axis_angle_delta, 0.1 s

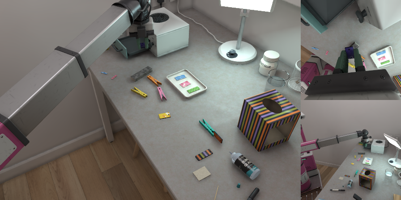R 220 949 115, 1 0 -100, 93 37 1, 19. Camera 541 66 690, -24 69 -69, 96 28 -6

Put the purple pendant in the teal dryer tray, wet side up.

position: -3.8 4.2 0.0; rotation: -0.01 0.00 1.00 9.4; gripper: 1.3
